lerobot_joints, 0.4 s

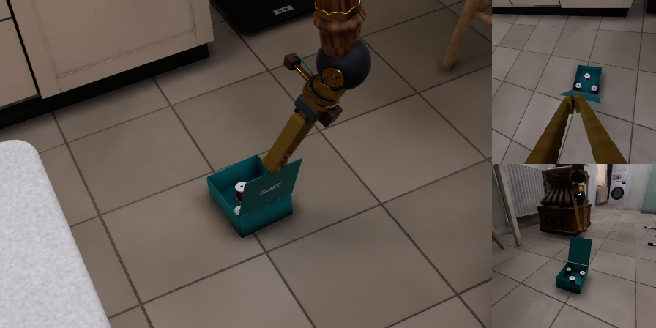R joints -38 72 113 0 -32 -166, 682 508 277, 37 28 -89, 42 -90 -11, 0. Camera -431 981 1416, 68 -25 -69, -42 -90 -9
{"j1.pos": -37.5, "j2.pos": 71.6, "j3.pos": 112.8, "j4.pos": 0.2, "j5.pos": -32.0, "j6.pos": -166.2, "grip.pos": 0}

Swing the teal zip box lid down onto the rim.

{"j1.pos": -38.8, "j2.pos": 77.7, "j3.pos": 110.8, "j4.pos": 0.4, "j5.pos": -36.3, "j6.pos": -166.1, "grip.pos": 0}
